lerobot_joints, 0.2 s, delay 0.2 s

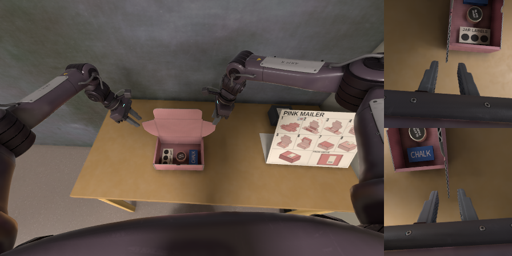R joints 92 31 -111 77 -61 14 -126, 563 -138 232, 1 21 -98, 100 -8 -1, 30. L joints 73 35 -83 50 -75 19 -171, 591 219 211, -5 -47 -88, -100 8 1, 30. Torso joints 923. Base. Camera 130 -4 802, 57 -4 -82, -7 -100 0
{"right_j1.pos": 92.0, "right_j2.pos": 30.8, "right_j3.pos": -111.4, "right_j4.pos": 77.2, "right_j5.pos": -61.1, "right_j6.pos": 13.7, "right_j7.pos": -126.4, "right_grip.pos": 27, "left_j1.pos": 73.1, "left_j2.pos": 34.9, "left_j3.pos": -83.2, "left_j4.pos": 49.8, "left_j5.pos": -74.7, "left_j6.pos": 19.0, "left_j7.pos": -170.9, "left_grip.pos": 28, "t1.pos": 922.8, "forward.pos": 0.0, "left.pos": 0.0, "turn_left.pos": 0.0}

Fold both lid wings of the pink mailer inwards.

{"right_j1.pos": 88.3, "right_j2.pos": 28.4, "right_j3.pos": -112.5, "right_j4.pos": 73.7, "right_j5.pos": -57.9, "right_j6.pos": 12.6, "right_j7.pos": -127.3, "right_grip.pos": 23, "left_j1.pos": 72.8, "left_j2.pos": 32.3, "left_j3.pos": -90.5, "left_j4.pos": 49.0, "left_j5.pos": -67.6, "left_j6.pos": 22.8, "left_j7.pos": -167.4, "left_grip.pos": 23, "t1.pos": 922.9, "forward.pos": 0.1, "left.pos": -0.1, "turn_left.pos": 0.0}
